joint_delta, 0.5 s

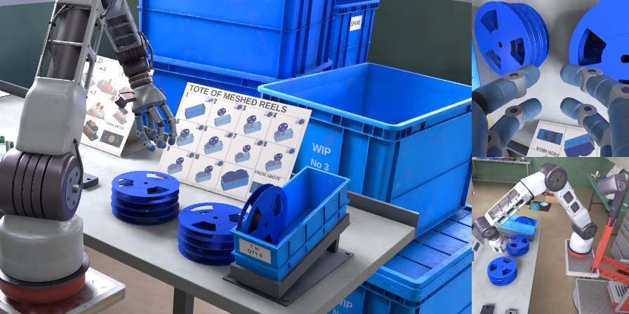R joints -29 32 95 -26 72 -41, 791 154 211, -5 -50 -87, 13 86 -50, 18, tips 18 -17 147, 18 17 146, -18 17 147, -18 -17 147. Torso joints 389. Base. Camera -471 -952 802, 77 53 -35, 59 -80 8

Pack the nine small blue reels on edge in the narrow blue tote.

R404713229499713574499t500500499i500500500m500500500r500500499 B500500500
